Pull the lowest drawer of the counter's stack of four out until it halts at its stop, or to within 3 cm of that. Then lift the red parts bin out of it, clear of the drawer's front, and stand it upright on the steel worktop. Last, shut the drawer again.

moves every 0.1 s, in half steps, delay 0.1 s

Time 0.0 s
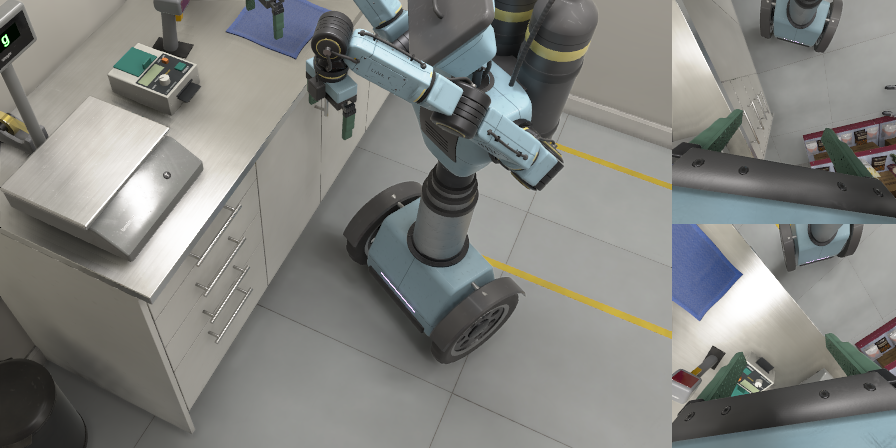C554 R466774590500600500558499419110e506755643 L505775517500600501558501419110e570757509

hold
R500504500 L500504500e500504500
R500516500e500516500 L500516500e500516500
R500532500e500532500 L500532500e500532500
R500546500e499542502 L500546500e503540495
R500554500e497548507 L500556500e507540488
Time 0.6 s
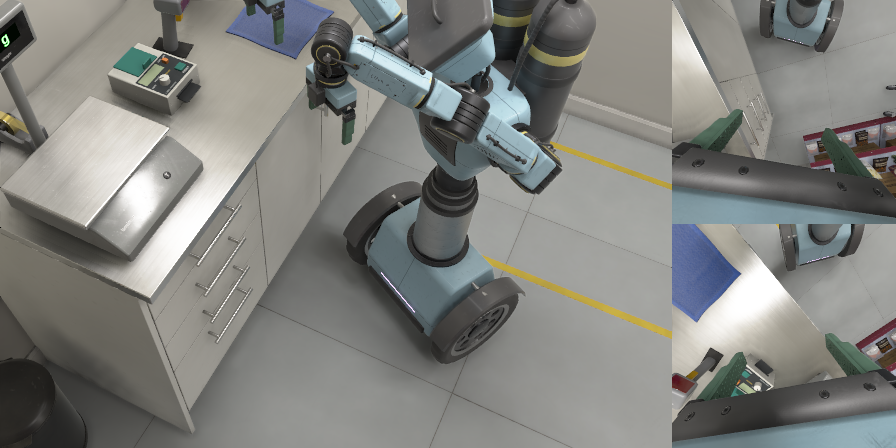C554 R466779590500600500558499419110e506758643 L505780517499600501558501419110e570760508

R500548500e499544504 L500548500e504540493
R500542500e500540500 L500540500e500540498
R500538500e500540500 L500538500e500540500
R500538500e500540498 L500538500e500540500
R500538500e500540498 L500538500e500540502
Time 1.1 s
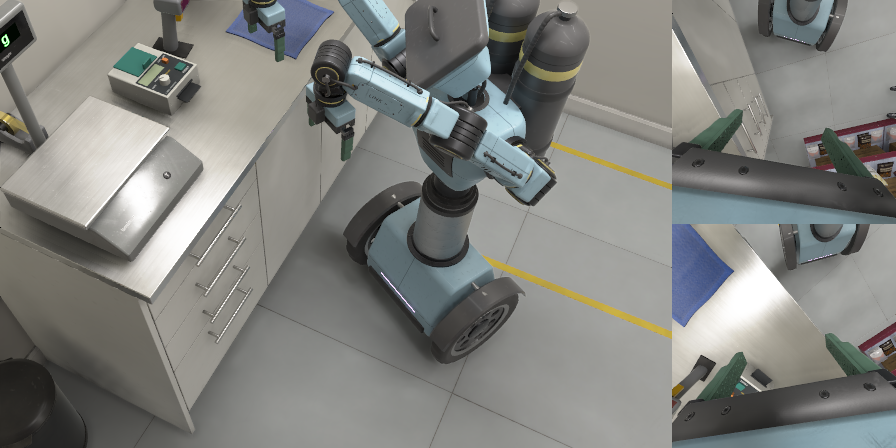C554 R467791590500600500558500419110e505770644 L505792517500600501558501419110e571771507

R500534500e501538496 L500534500e497542507
R500524500e504532493 L500522500e493540514
L500510500
hold
hold
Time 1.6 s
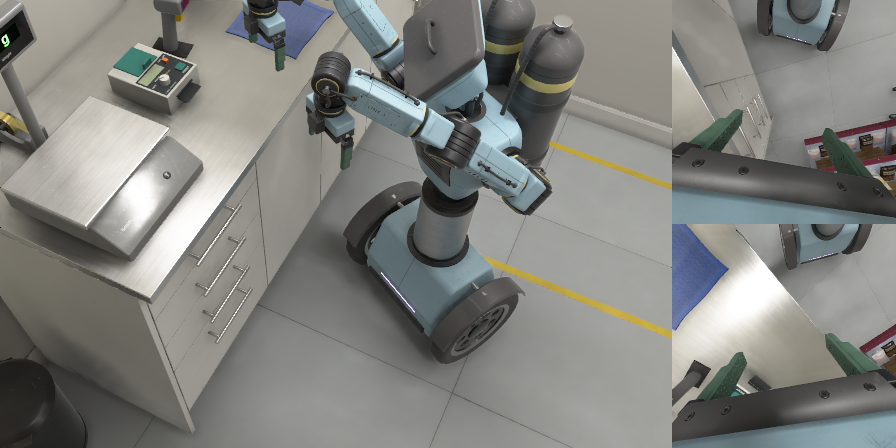C554 R466798590500600500558499419110e506779643 L505799517500600501558501419110e570781509

hold
hold
R501504498500498502500 L501506498498508500500
R503506495501496506494e495506505 L502514491495516503490
R507516488502496508500e489512507 L504532481493526506500
R514526480504498507492e485516506 L507552470491536506479
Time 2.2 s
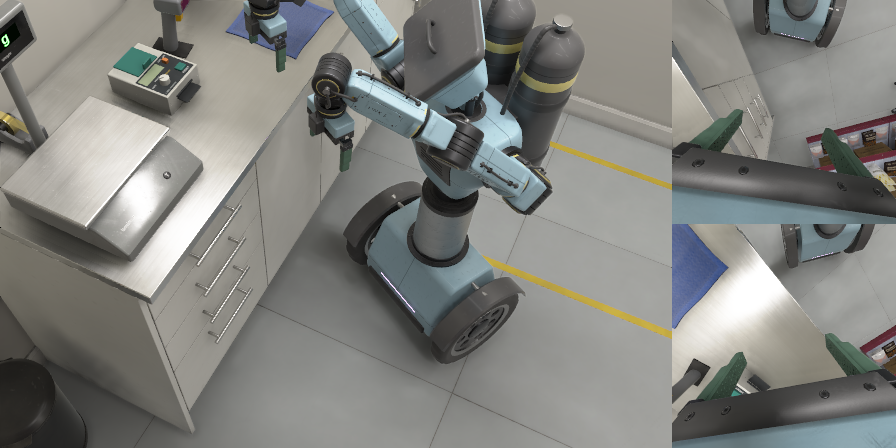C554 R467799589498600500559501419105e506779643 L505800516499600499553500415109e572780506

R518536473504498507500e479520505 L509572461489544507500
R521544468504496507492e480518501 L512586456490548509487
R525548465506496507500 L514594454490548509500
R526550461506498507491 L514596454489548507488e536524426
R526554461506498507500 L512596454491546506500e533528431
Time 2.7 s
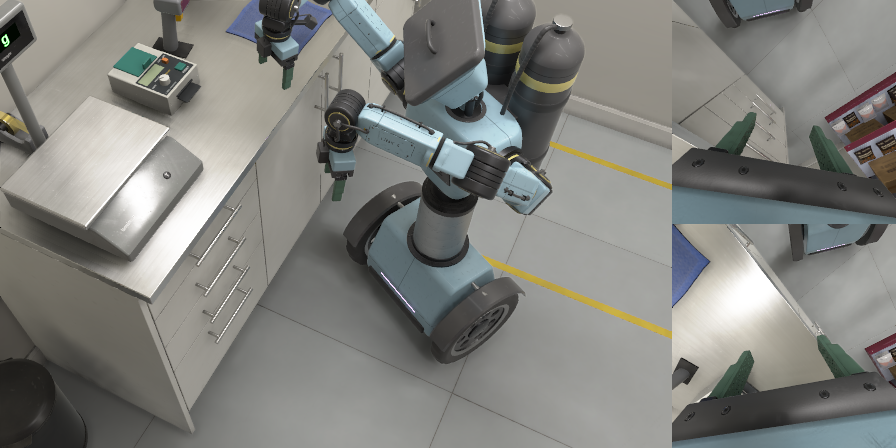C554 R472809582491600504561509421089e501783644 L508820505489599492516493401075e583780486

R526558461506498507490 L512596454491546506487e532534433
R525562457506496509500 L513596452490546509500e530540435
R524566455507496511487 L514596454490544509488e529544440
R524574453507494511500 L512594456490542509500e528544446
R522580452509492512488 L508590457490540509492e526544453
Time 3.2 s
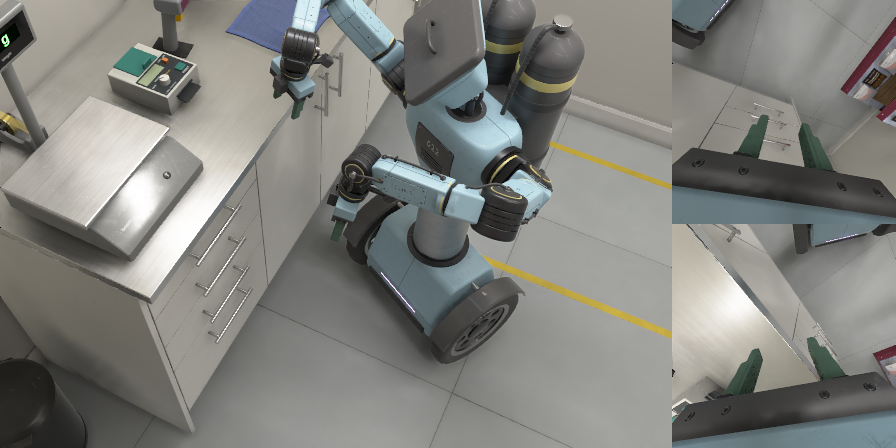C554 R478823572484598509562518424063e500782638 L511844494478597489477484404044e592790467

R519586450512490516500 L507580461488536509500
R515588449513488520487e495494427 L507566470488530509500
R509592453511488522500e497496418 L505554478490524509500
R504592454511486522500e498504412 L502544481490518509500
R500592457513486522500e501512405 L499536486490514509500
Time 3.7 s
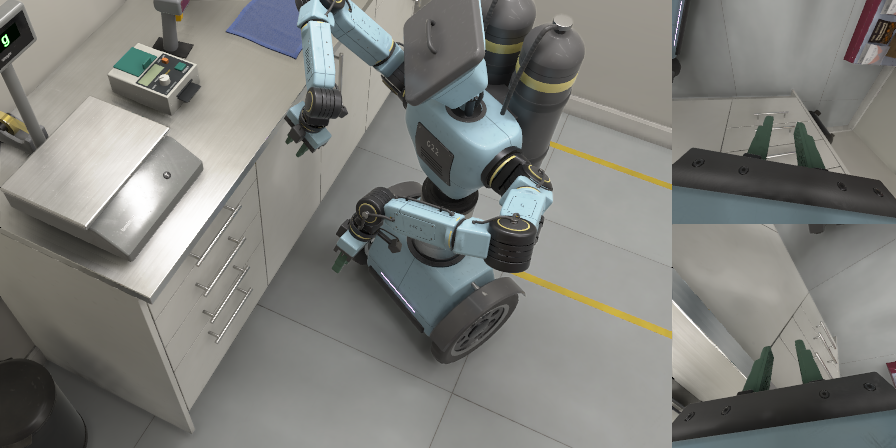C554 R484849557465592518564537433032e498781620 L513868483465593488447470421030e597800457

R498592457514488523500e505520396 L498532490492512508500
R496592458514488523500e505532390 L498534490492512508500
R494592458514490523500e494556397 L499538488491516506500
R496594458514490523500e496570396 L499546488491520506500
R496594458514492523500e499582400 L499554486491522506500
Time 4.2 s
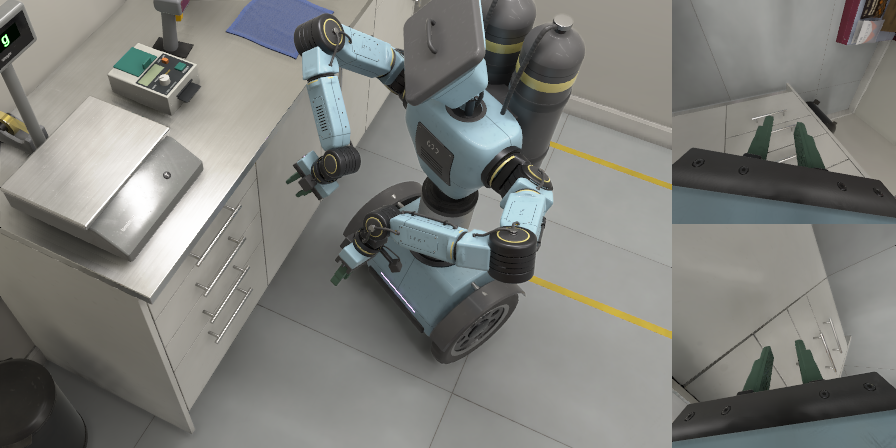C554 R483872546446581524562557446032e498789591 L513876480457589485441460430030e599805454

R497592460512492524500e499594410 L498562484491526504500
R495596462509492522500e497608425 L498572482489530505500
R493596463507490521500e501608436 L499578480487532507500e509566475
R491596463505488519500e503608450 L501584479485534508500e513574474
R488598466502484516500e499610467 L499592478481538508500e513580478
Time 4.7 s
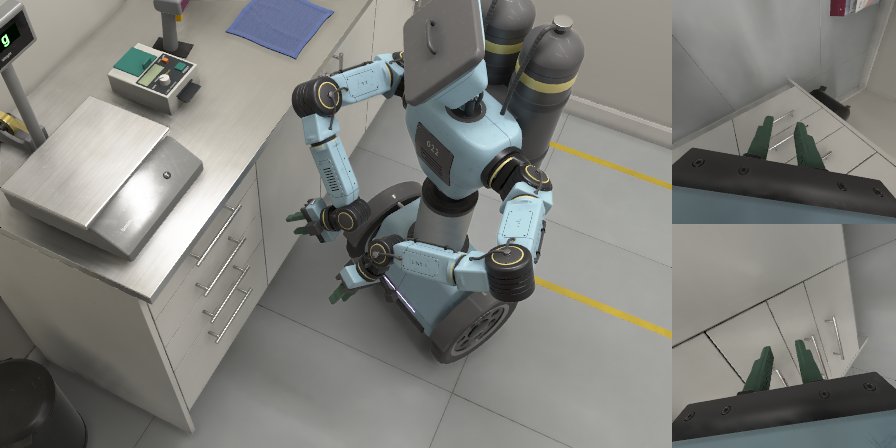C554 R482901535427562528549577459032e498816568 L513896476449585489427450454030e600817449

R483600471497480513500e496608484 L497596480480540511500e514584482
R480598474494474510500e490604502 L497598480479540515500
R476598477491470506500e482604521 L495600481477540518500
R467598481491468504500e476598538 L490602484477540518500
R461594482490466502500e483578535 L487602487479540517500
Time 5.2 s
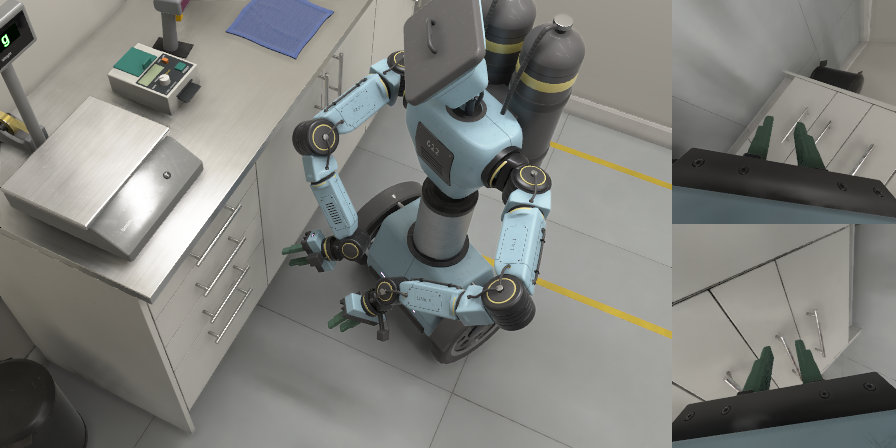C554 R478926527417554514547581466032e496845565 L512920470438578494423437489030e603840445

R453586482490468500500e492554527 L477596491481534515500
R447580484489472498500e495548522 L471592492482528512500
R445564486491480498500e492548529 L464574496488520511500
R450548489496488499500e495546530 L465558498494512508500
R459530493498494500500 L469538499497506505500
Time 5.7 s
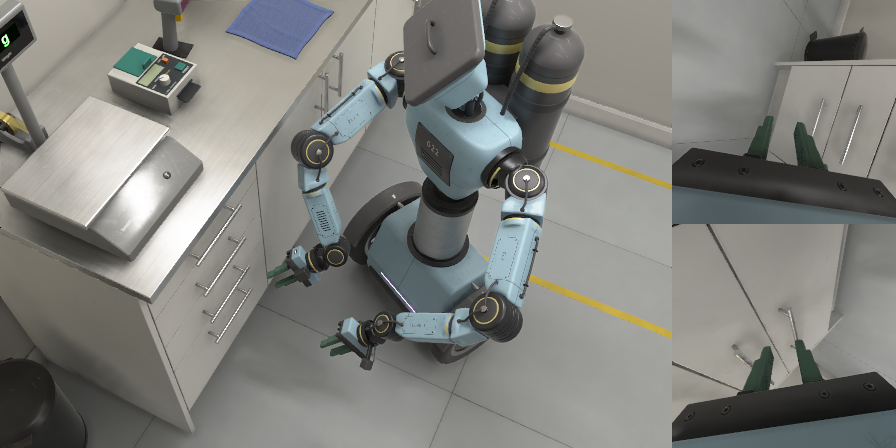C554 R466952522416552484555579472032e494863573 L506948467427568504435429527030e601863449

R470518497500496500500 L478524501
R485508497 L488510501
hold
hold
hold
R491510496
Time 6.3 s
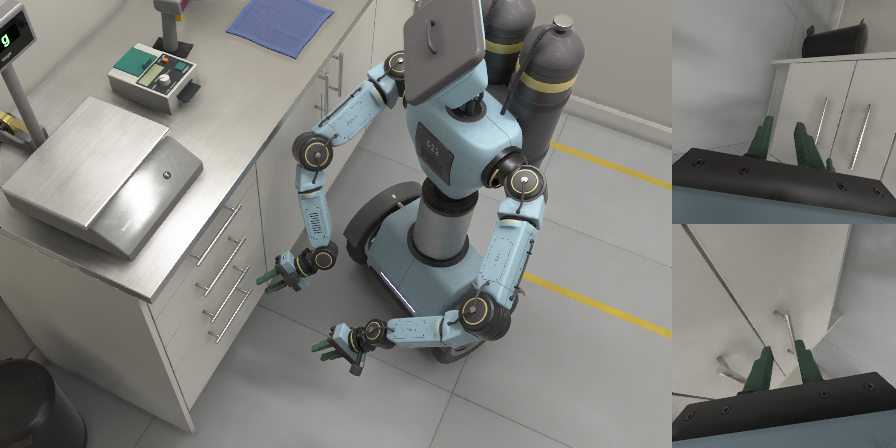C554 R459957521417552481556579474032e495868575 L501954468426567505437428529030e597869453

R482520494
R473532492 L498500500
R467540489
R465538490
R467532489
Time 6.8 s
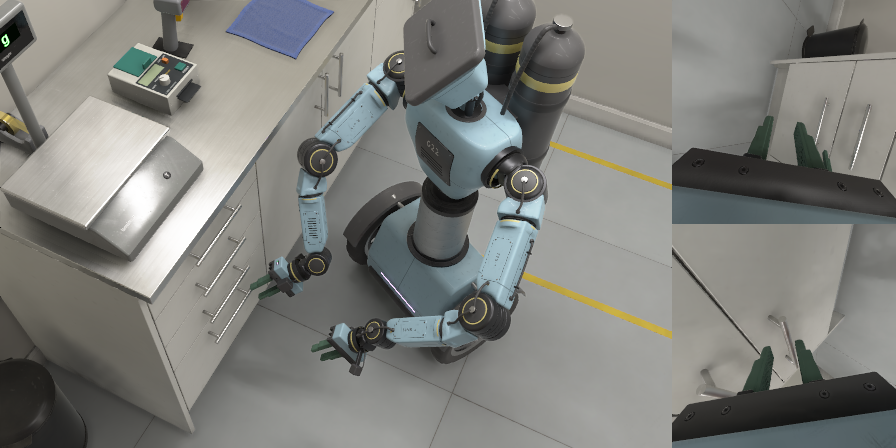C554 R454963519417552481555579474032e499874574 L501954468426567505437428529030e597869453

R467526491
R471522490
R475518491
R482514494
R489506498
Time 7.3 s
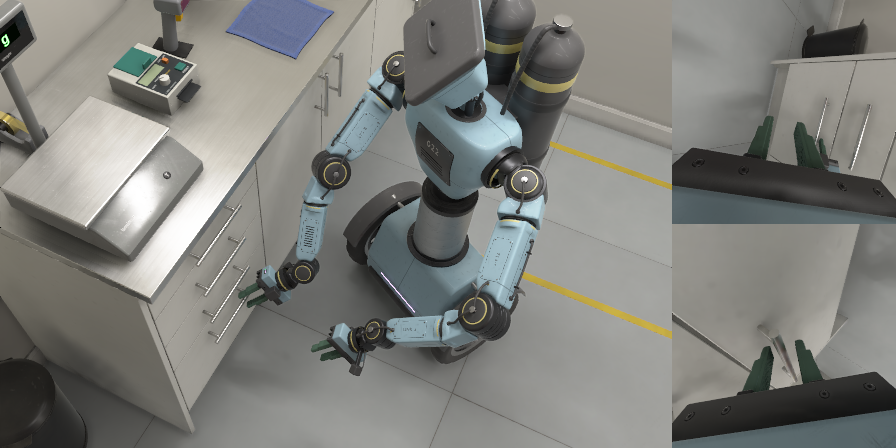C554 R445970517417552481555579474032e509885573 L501954468426567505437428529030e597869453

hold
hold
R498500500498500500468
hold
hold
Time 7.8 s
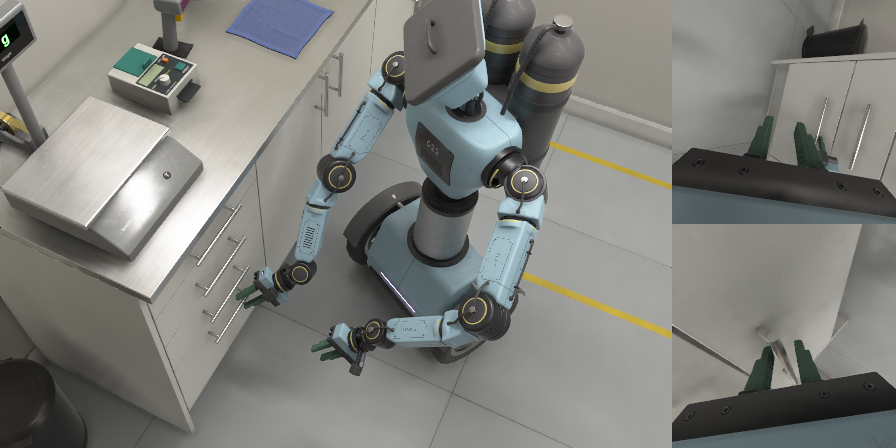C554 R444971517417552481555579473022e511887572 L501954468426567505437428529030e597869453

hold
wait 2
R507502496
R515502494
R524502488
R535502484500500498500
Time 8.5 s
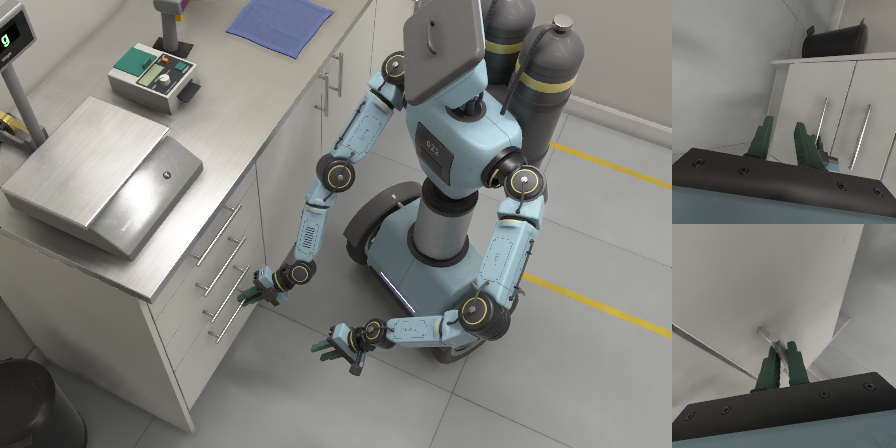C554 R443971517417552481555579474012e511887573 L501954468426567505437428529030e597869453

R552504476
R570504467
R593504458496498493500e509494484
R600504454494498491500e509494486
R589506459492498483500
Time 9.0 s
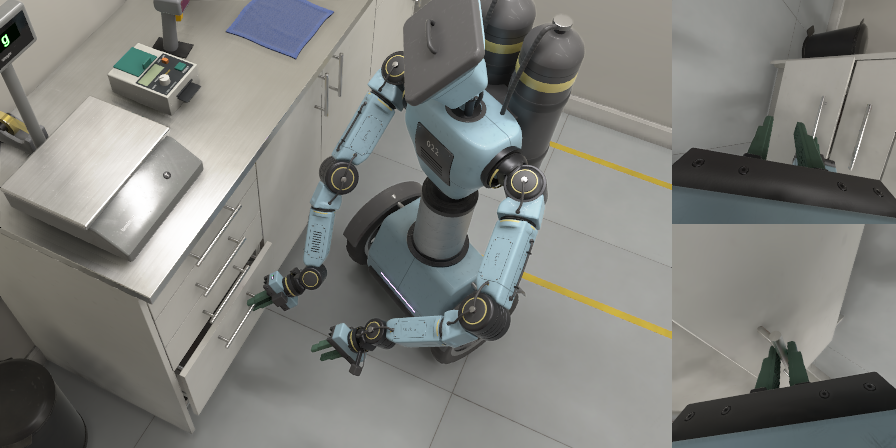C554 R454971512417552481555579474012e513886570 L501954467426567505437428529030e597869453

R587508461488500474500
R597508457484500469500
R601510456484500469500
R599510456484500469500
R595510459484498469500
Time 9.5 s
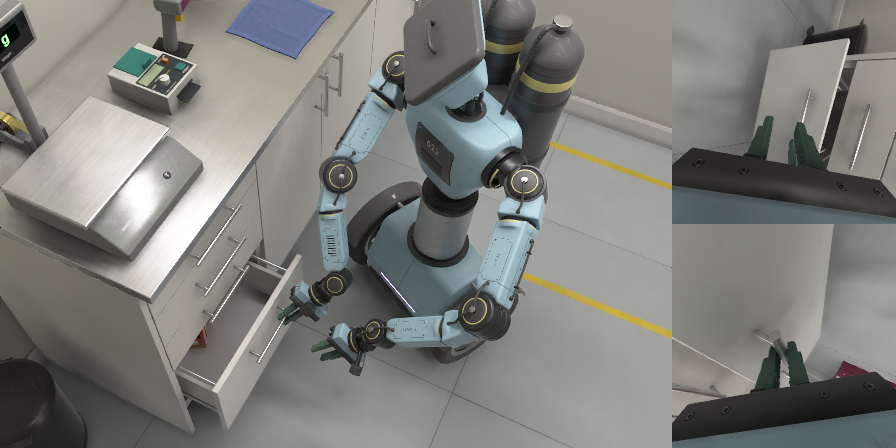C554 R477971501429566476570563466012e512882567 L501954468426567505437428529030e597869453

R586510463488498474500
R571510471494500483500
R557510479
R542508486
R527508492
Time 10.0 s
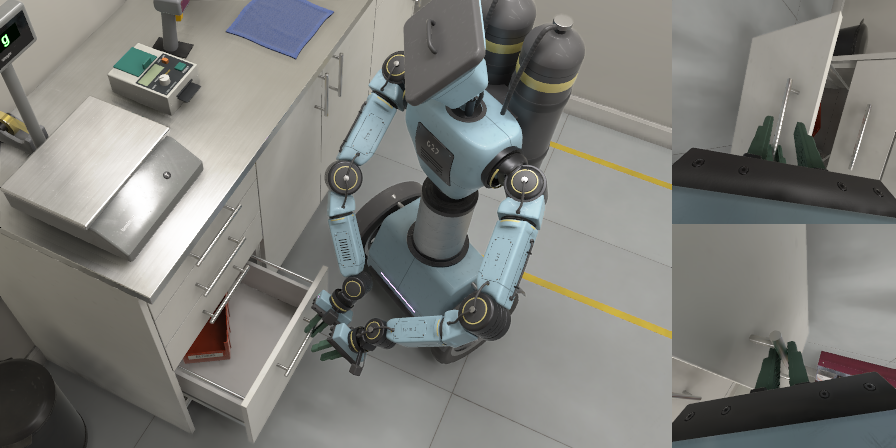C554 R495971491440574470579548462012e517881563 L501954468426567505437428529030e597869453

R516508498
hold
hold
L491510498
L483522496
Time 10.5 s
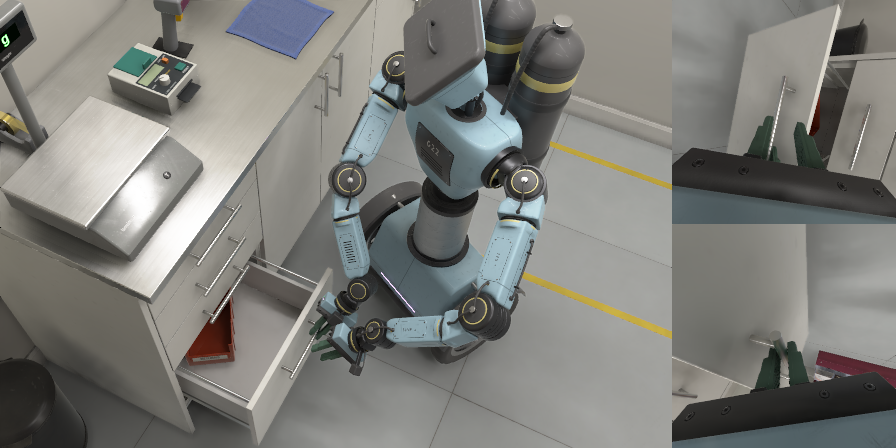C554 R498971490440574470579548462012e518882562 L501954467426567505437428529030e597869453

L472534494
L466542494
L464544494
L466540496
L469532499
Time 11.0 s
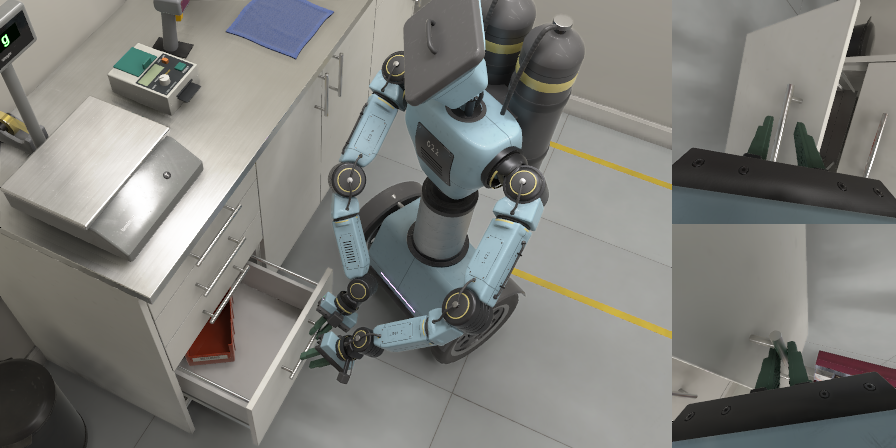C554 R498971490440574470579548462012e518882562 L493964466426567505437428529030e589877461

L471526501
L476520502
L482516500
L490510500
hold
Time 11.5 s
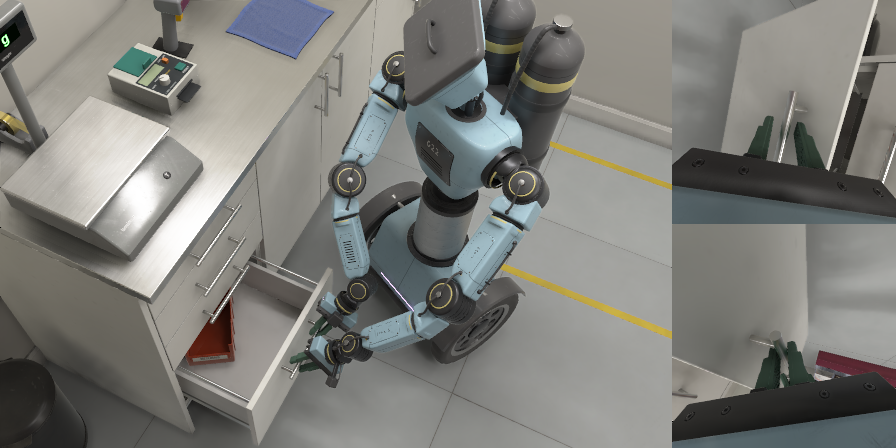C554 R498971490440574470579548462012e518882562 L486970466426567505437428529030e581883471

hold
R508508500499500496516 L500500498498500500470
hold
hold
R500500500
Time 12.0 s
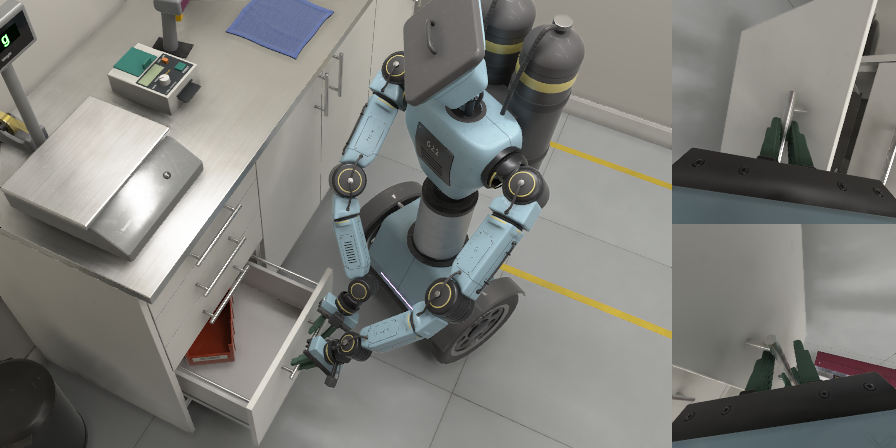C554 R499972490441575469580547462028e519882562 L485971466425566505438428530012e581884472

R500498502
R507490504
R516480509
R528466514
R531450519499500496504 L504502499
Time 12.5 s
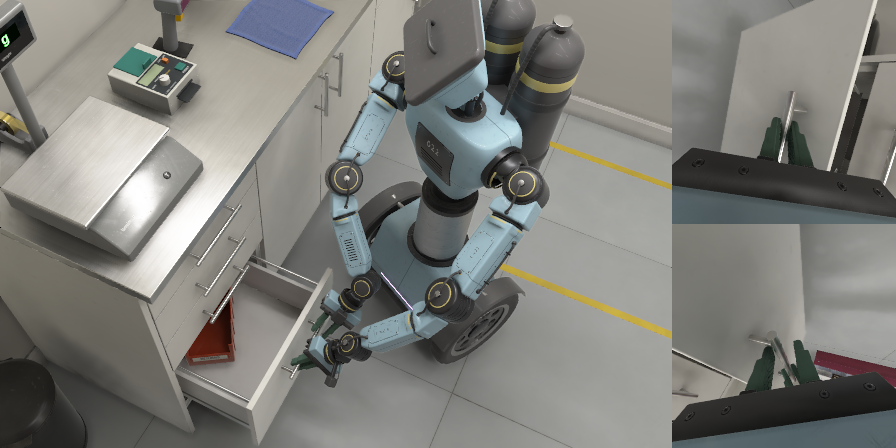C554 R502969492441575469580547462028e516880563 L485971466425566505438428530012e581884472

R535434518495500489500 L513502495
R535422517492500481505e436450523 L524502488
R529420510490500476500e437452531 L541502482
R520424506489500472503 L552502476
R513436501488500474500 L565502470
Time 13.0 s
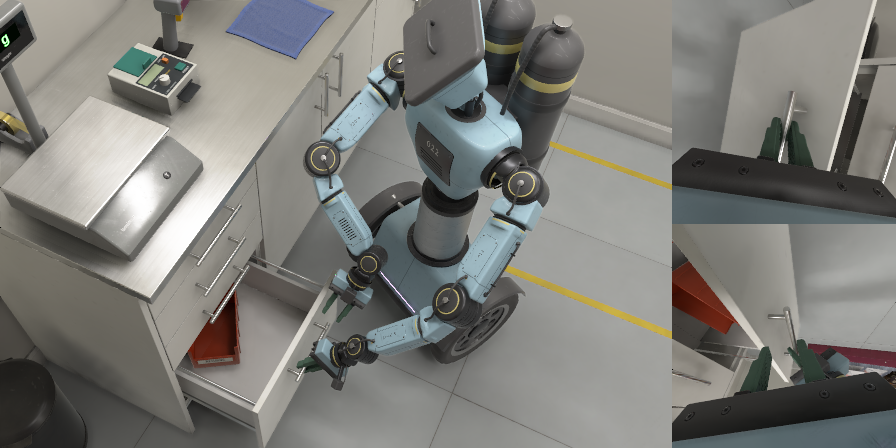C554 R510951495451580464585534459036e501868568 L490971464425566504438428530012e585884468

R511448502489500480500 L574502466
R508462500492500485500 L582502462
R506474501495500489500 L585502462
L585502462
R500496500 L584502462
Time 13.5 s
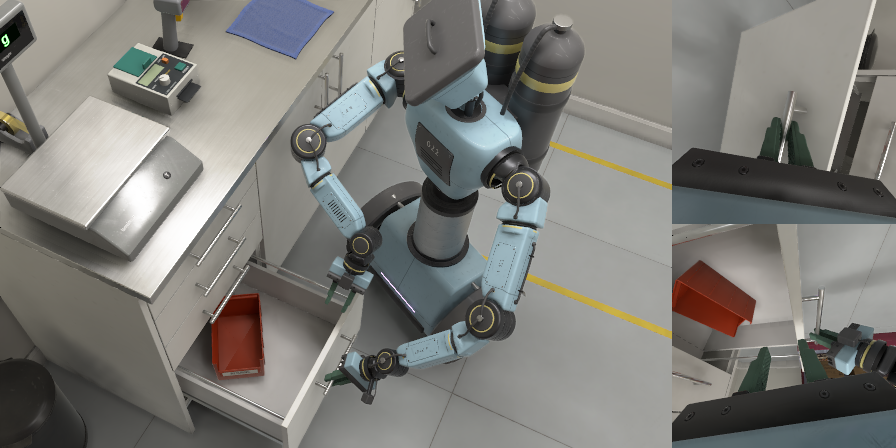C554 R512938496466584457589514457039e492861574 L509971455425566504438428530012e604883458

R500500500 L580502465
L574502466
L563502473
L552504478
L538504485
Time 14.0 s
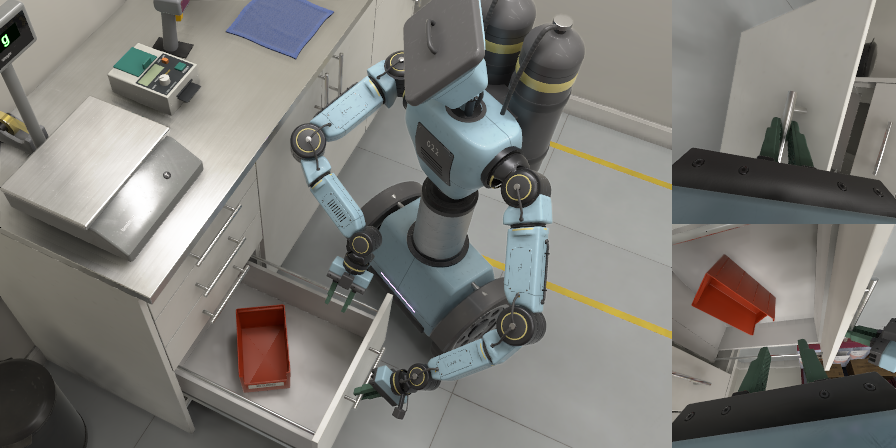C554 R513938496466584457589514457039e492860575 L529971445425566504438428530012e622882454

L526504490
L515504494
hold
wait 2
L506504501
L510504498501500498500
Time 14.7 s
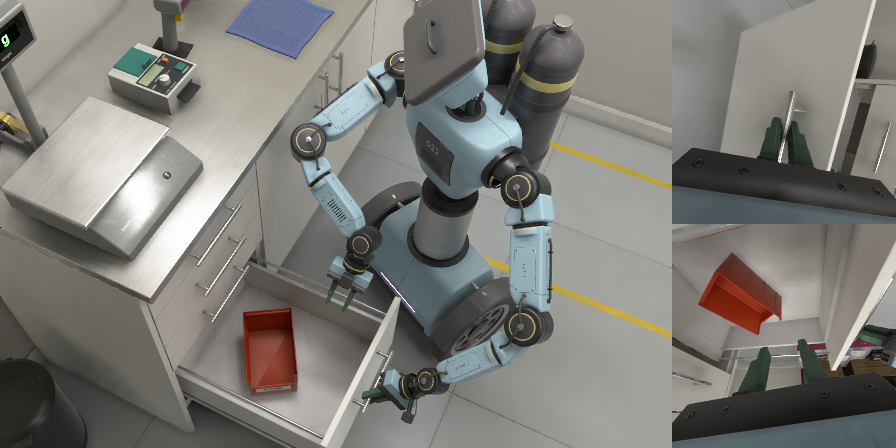C554 R513938496466584457589514457039e492860575 L535971442425566504438428530012e626881454

L514504497
L515504494
L515504494
L515504494
L515504494
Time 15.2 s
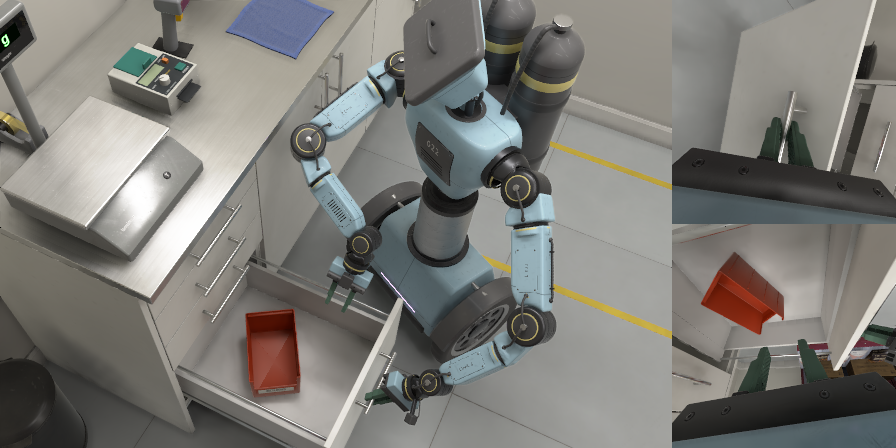C554 R513938496466584457589514457039e492860575 L537971441425566504438428530012e628881454

L515504494
L515504494
L515504494
L515504494
L519504494
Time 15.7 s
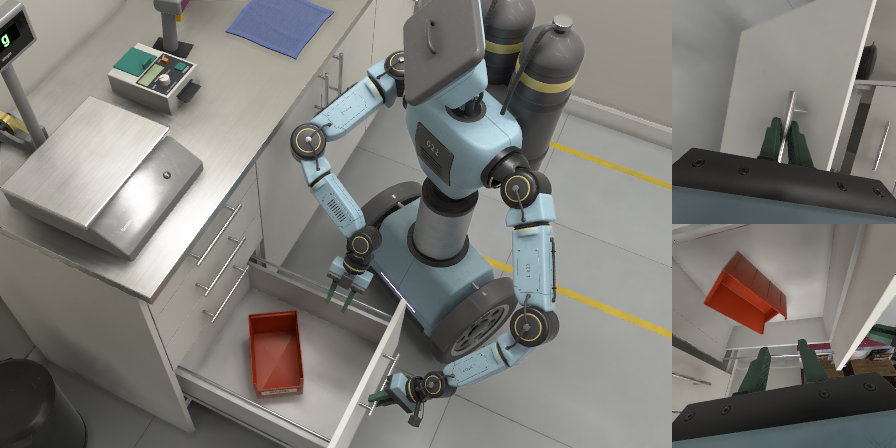C554 R512938496466584457589514457039e492860575 L539970440425566504438428530012e629881454

L524504490
L500502500500500498500
hold
hold
hold
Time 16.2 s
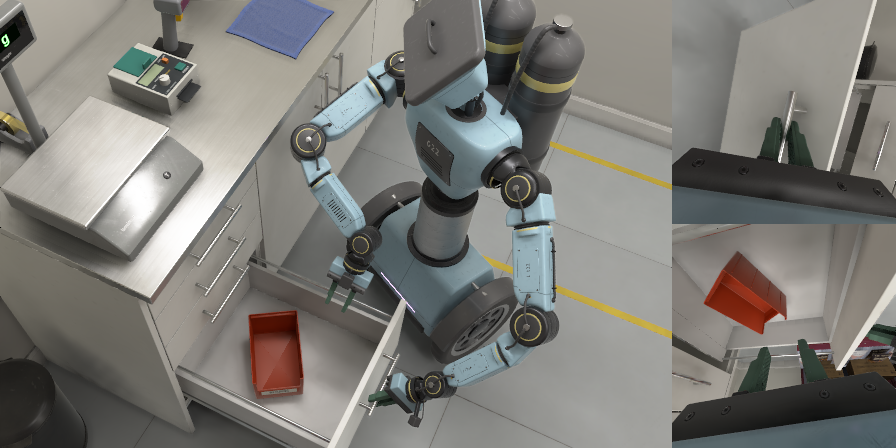C554 R513938496466584457589514457039e492860574 L539970440425566505438428530012e629881454

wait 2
R500500500497508497500 L502504501
R500502498496516493500
R497506497494528491500
R497508495493538489500
R496510493491548486500
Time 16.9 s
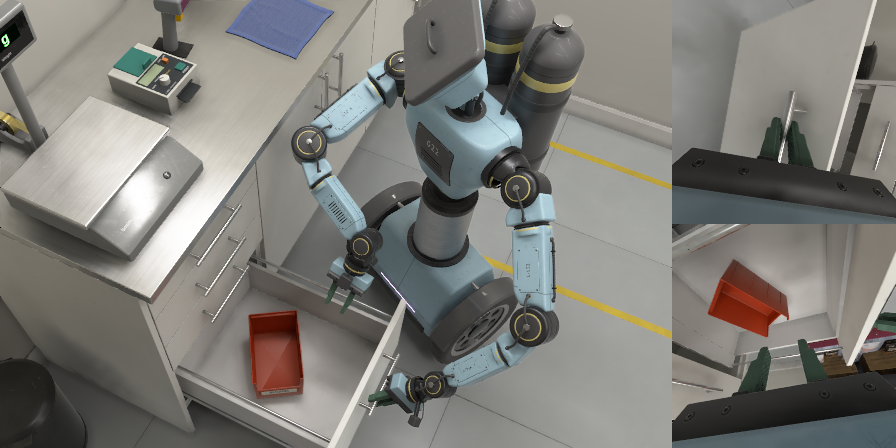C554 R512939495464584460582507443039e493862574 L539970440425566505438428530012e629881454

R495512489490554484503
R493516487490558482500
R493518487488560482500
R489522490488562482500
R489524490487560478500
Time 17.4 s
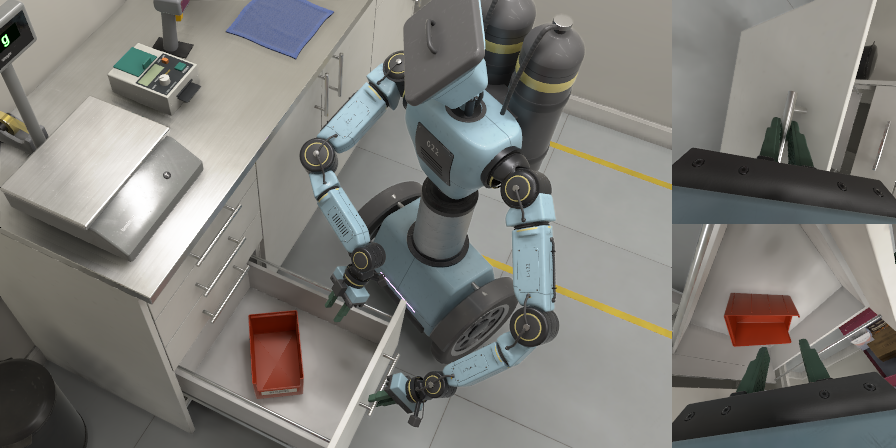C554 R510943492460587472541490409042e499871571 L539970440425566504438428530012e629881454

R484526491482558475500
R478528493478556474500
R472530496476554475500
R471530501475552473500
R477528505477552472500
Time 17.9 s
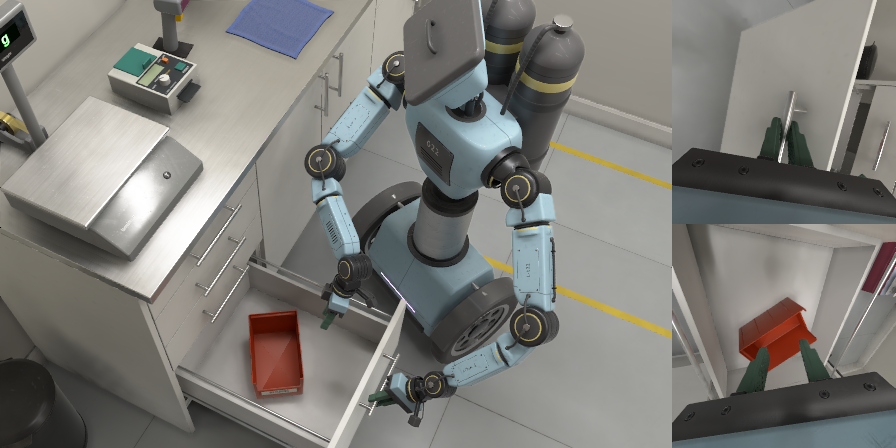C554 R505951491467591476484470406042e504879572 L539970440425566504438428530012e629881454

R478526509477556472500
R480524513478556474500
R478526520480556476503e500534537
R477526526478558476500e500538545
R473528533476556477500
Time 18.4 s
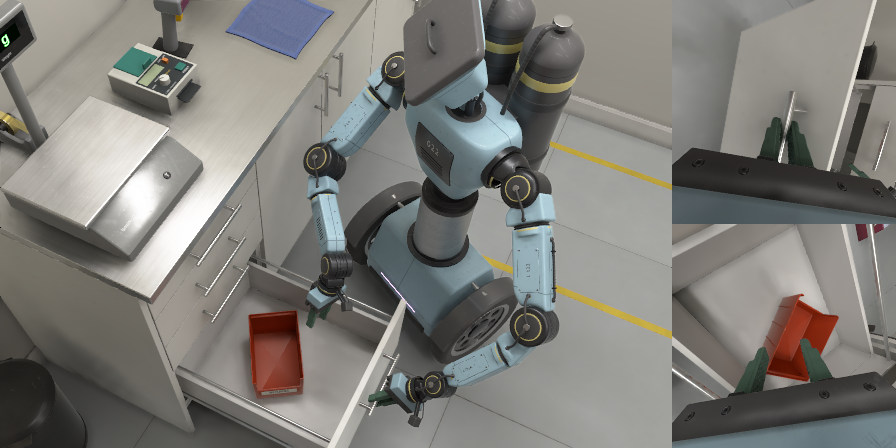C554 R499957494476593472436463433045e503887581 L539970440425566504438428530012e629881454

R469534536476554477500
R471542535479552478500
R476548530482542484500
R481552523487530489500
R491544512492516494500
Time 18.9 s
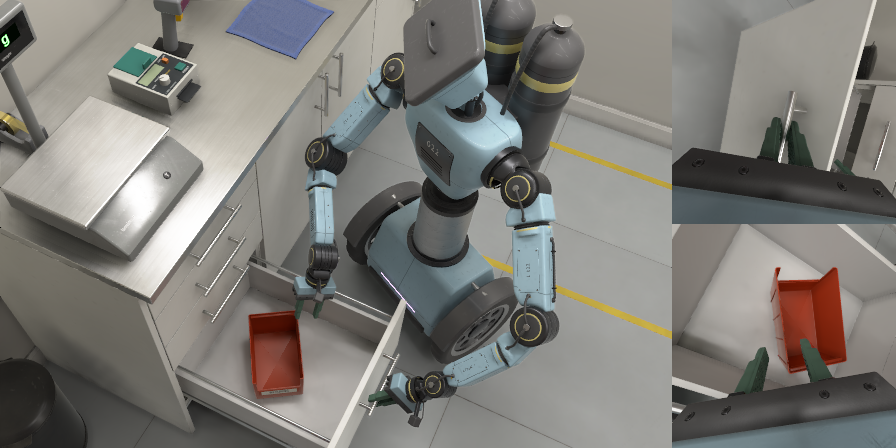C554 R491969504479591464406471483045e504896594 L539970440425566504438428530012e629881454

R497530505496506499500
R500514500
R500504500
hold
hold
R495514495
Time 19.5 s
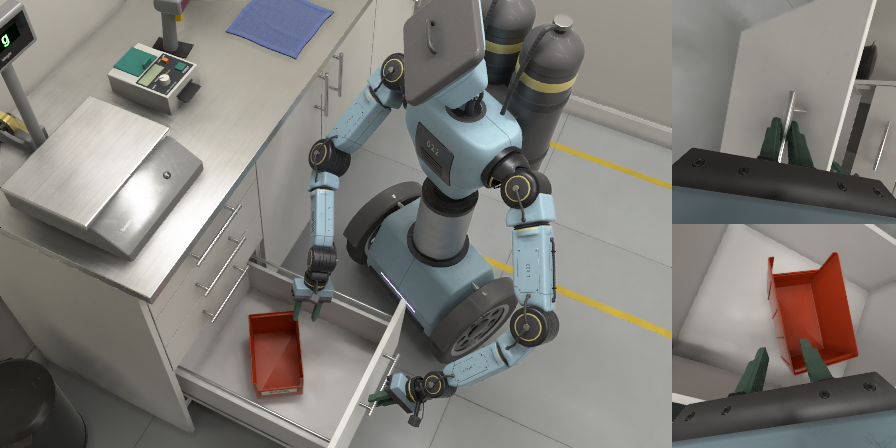C554 R490975505478590462405472489045e507899595 L539970440425566504438428530012e629881454

R488528493
R486540491
R484546491500502500500
R482550494
R485546495500500500500
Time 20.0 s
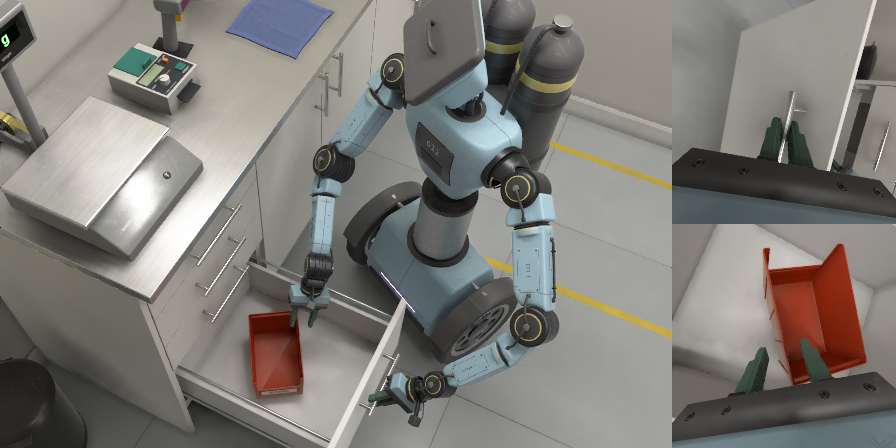C554 R487983504478590463405472489045e511899589 L539970440425566504438428530012e629881454

R489538496
R491528498
R494516499
hold
hold
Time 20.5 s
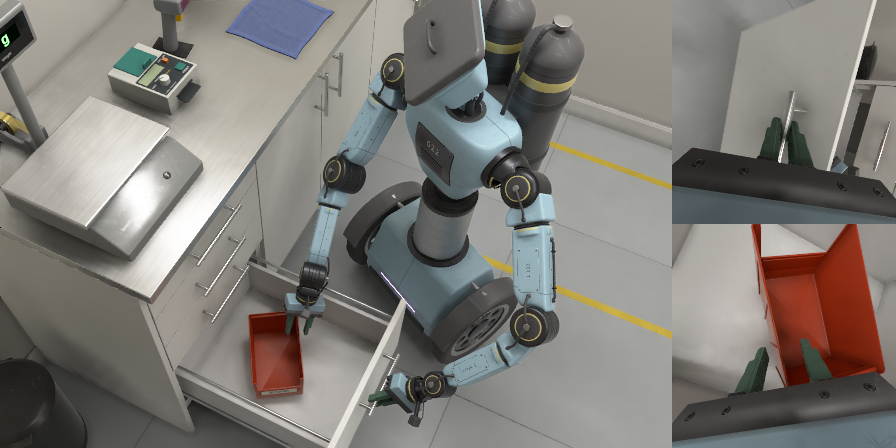C554 R484992503478590463405472489045e518898579 L539970440425566504438428530012e629881454

R502500500500500500460 L502504501501500498500
R500500500500500500460
R500500502500500500460
hold
hold
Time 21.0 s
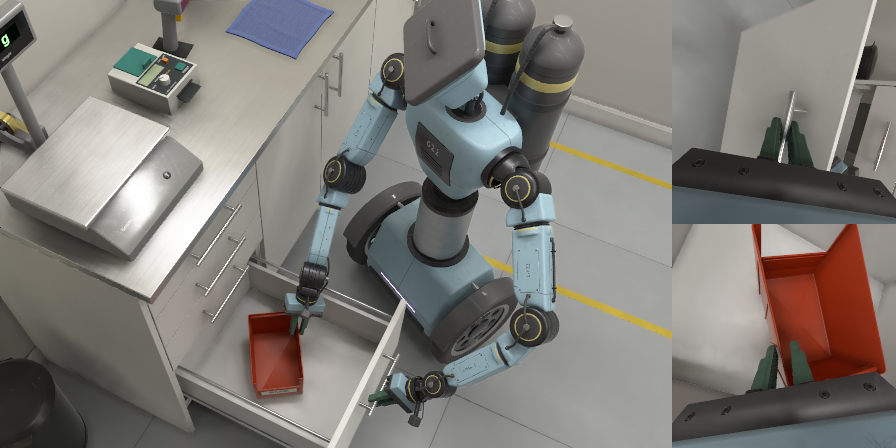C554 R484992503478590463405472489011e517898579 L539970440425566504438428530012e629880454

hold
hold
R499498496
hold
hold
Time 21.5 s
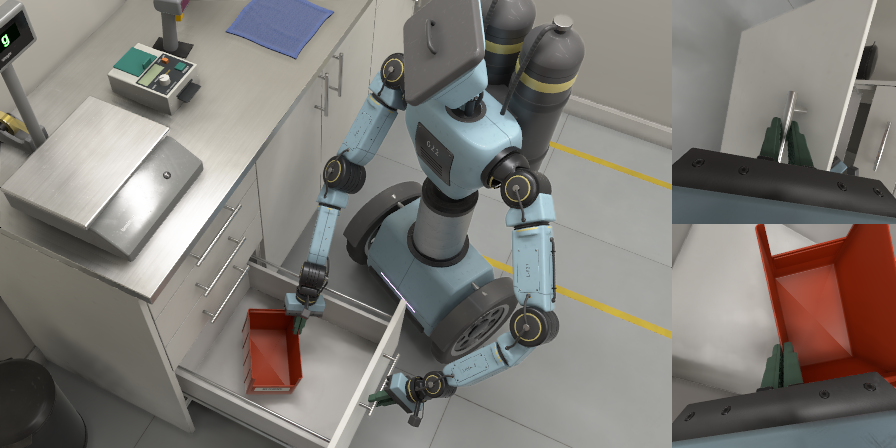C554 R485992503479591463404473489003e517898579 L539970440425566504438428530012e629880454

hold
hold
hold
R497498497
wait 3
R505488497
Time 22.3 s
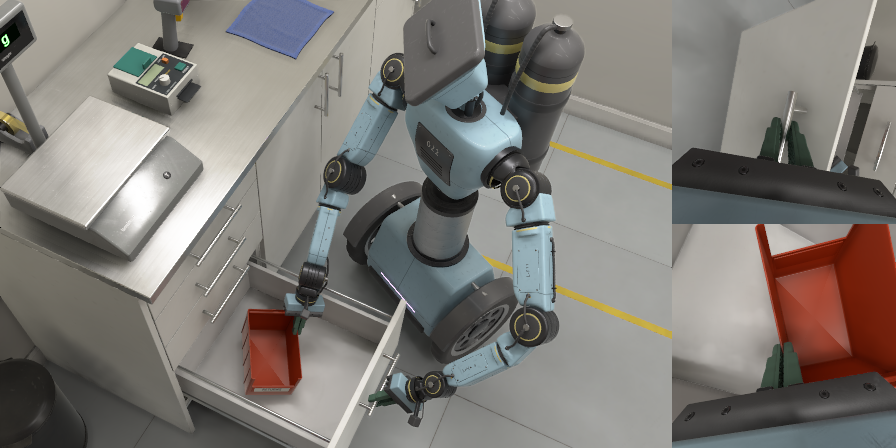C554 R484992503479591463404473489003e518897578 L539970440425566504438428530012e629880454

R515474494
R527460494
R537444491
R535420492
R529400493
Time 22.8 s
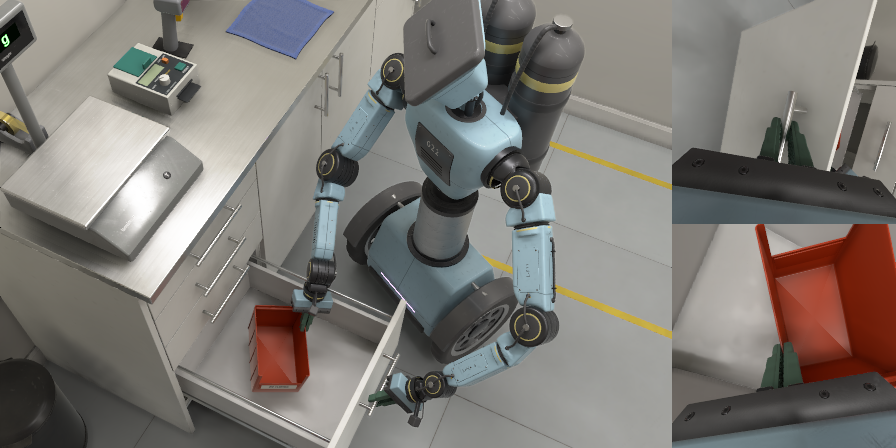C554 R490984501478591463404473489003e512899586 L539970440425566504438428530012e629880454

R519386492498502500500
R513378487498506500500
R517376476498514500500
R527378465498520500500
R537382456498526500500e489452443
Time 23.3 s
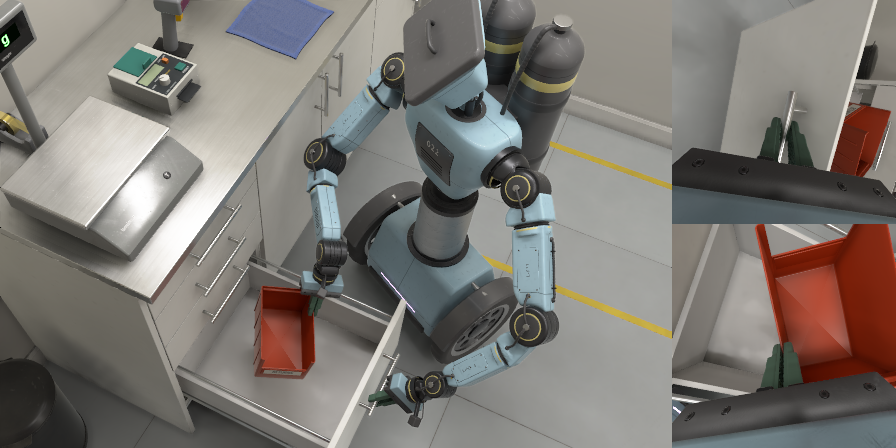C554 R497950497476591465404474497003e503894591 L539970440425566505438428530012e629880454

R542388451498530499500e489436429
R547392448498532499500e500430420
R550394449498534499500e515430416
R550394449498534500500e524424418
R550394451498534499500e526408420
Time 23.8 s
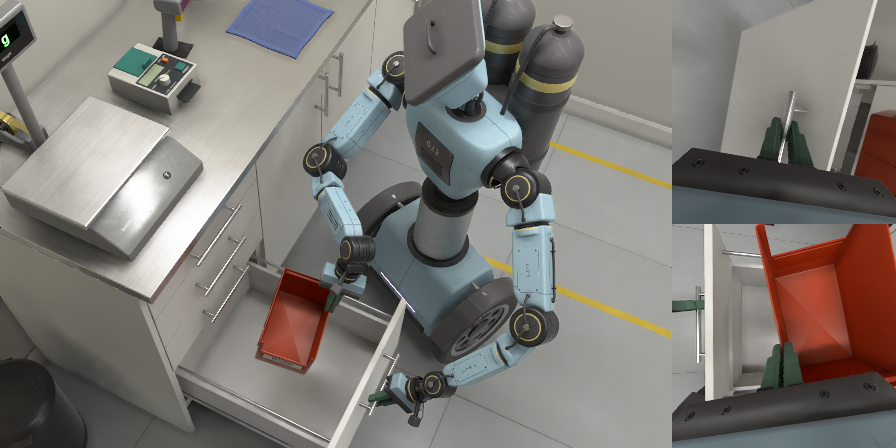C554 R507924485470591473406476524003e504878572 L539970440425566505438428530012e629880454

R550392458498534499500e526398428
R546388467498532499500e529396440
R537384483498524499500e520402461
R528380498496516501500e505394478
R514378517496508501500e485386499 Le500500500
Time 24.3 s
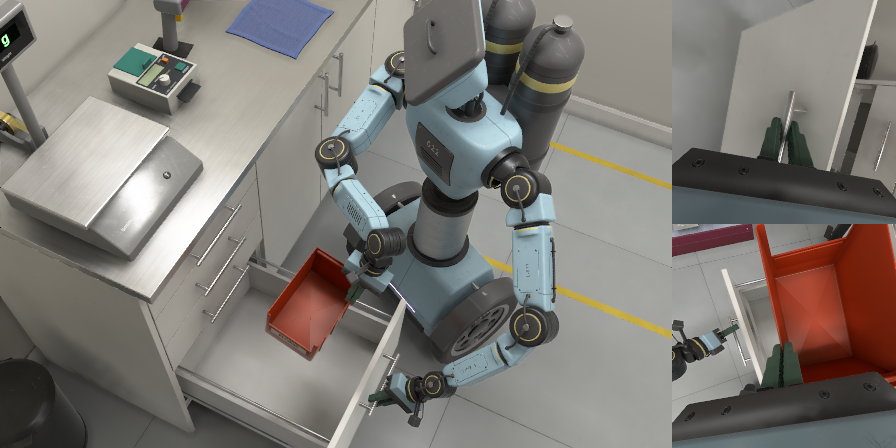C554 R521890476466592482417480553003e511852554 L539970440425567505438428530012e629880454

R504382534498500500500e472384521
R493384549498494499500e462394538
R487390558498490499500e457410551
R479394567498486500500e455418562
R476400571500484500500e457424570
